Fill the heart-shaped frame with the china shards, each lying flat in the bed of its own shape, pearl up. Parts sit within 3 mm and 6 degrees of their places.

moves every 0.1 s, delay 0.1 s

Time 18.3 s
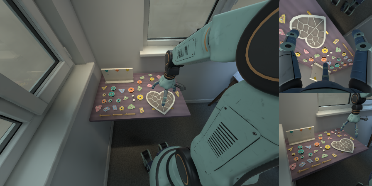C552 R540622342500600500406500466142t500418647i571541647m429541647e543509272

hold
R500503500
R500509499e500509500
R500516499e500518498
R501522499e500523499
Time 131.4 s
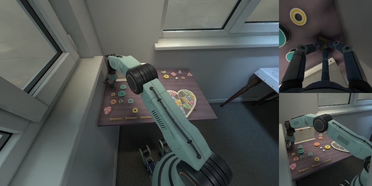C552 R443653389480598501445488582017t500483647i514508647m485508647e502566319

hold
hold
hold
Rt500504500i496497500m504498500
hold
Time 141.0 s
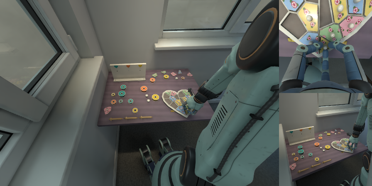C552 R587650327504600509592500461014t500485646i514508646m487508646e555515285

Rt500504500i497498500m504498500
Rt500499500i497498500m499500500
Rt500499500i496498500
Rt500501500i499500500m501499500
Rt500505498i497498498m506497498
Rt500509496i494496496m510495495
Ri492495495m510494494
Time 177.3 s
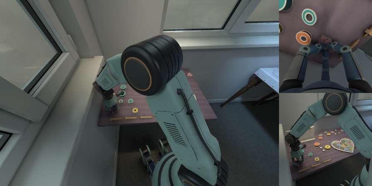C552 R455650333500600500505500400007t500489646i509505646m489507646e507530293

R528471507499518500500
R541481510499525500500
R549493512500529500500
R552499513500532499500
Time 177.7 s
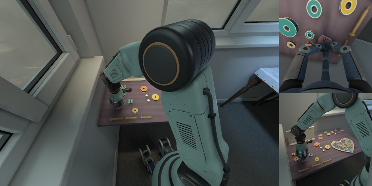C552 R468642336499600500476500403007t500489646i509505646m489507646e516524290

R553500513500534499500
R553500513500537499500
R554499513500539500500
R553500513500539500500
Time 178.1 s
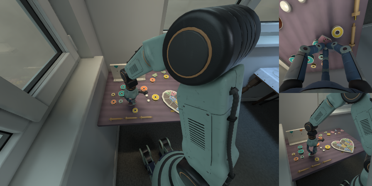C552 R494642342499600500425499434007t500489646i509505646m489507646e528519288

R553500513500540499500
R552500513499541499500
R552500513500542499500
R554500513500543499500
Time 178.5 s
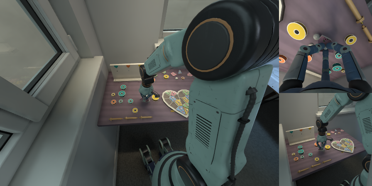C552 R517642347499600500400499491007t500489646i509505646m489507646e536517288

R553500513500542499500m509493494
R553500513500541499500
R553500513500541499500
R553500513500540499500
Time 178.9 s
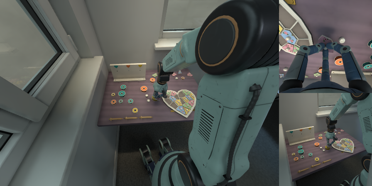C552 R538641352500600500411500545007t500489646i509505646m489507646e541517290

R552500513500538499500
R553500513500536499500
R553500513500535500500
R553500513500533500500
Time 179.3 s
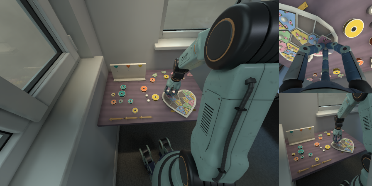C552 R561642357500600499449500586007t500489646i509505646m489506646e547519294

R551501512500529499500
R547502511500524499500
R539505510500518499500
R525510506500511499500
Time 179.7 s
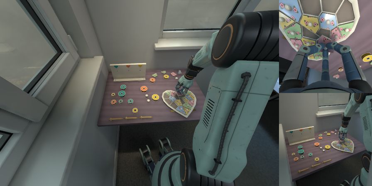C552 R582642362499600499488501599005t500490646i509505645m489506645e556523300

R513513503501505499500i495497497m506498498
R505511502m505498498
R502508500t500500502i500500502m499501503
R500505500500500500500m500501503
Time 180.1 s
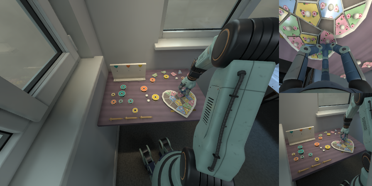C552 R588647363500600500495500600000t500492645i506504645m492504645e560527304

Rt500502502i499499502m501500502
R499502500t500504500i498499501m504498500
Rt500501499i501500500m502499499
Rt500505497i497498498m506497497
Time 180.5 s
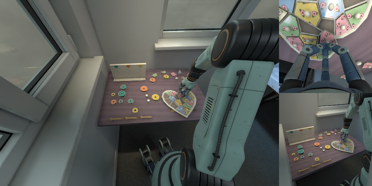C552 R588648363500600500496500600000t500492648i505503646m492504647e560527304

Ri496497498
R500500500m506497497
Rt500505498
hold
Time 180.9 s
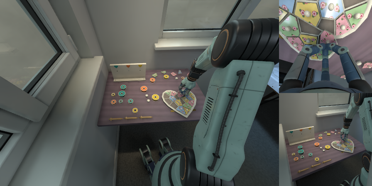C552 R588648363500600500496500600000t500492647i505503646m493504647e560527304

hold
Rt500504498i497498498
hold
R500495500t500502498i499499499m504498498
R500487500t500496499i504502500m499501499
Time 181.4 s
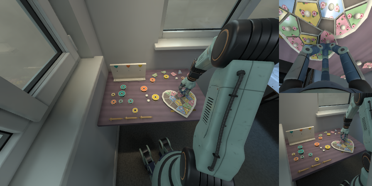C552 R588648363500600500496500600000t500492647i505503646m493504647e560527304

R500481500t500491500i508505501m494504500
R500480500t500491500i508505501m493505500
R500486500
Rt500498500i503502500
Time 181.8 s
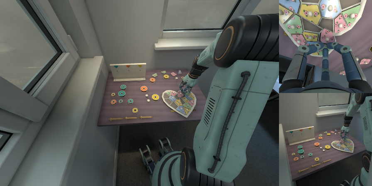C552 R588640363500600500496500600014t500484646i513508647m488507646e559524300

R500499500i501500500
hold
hold
R499499499502497503500
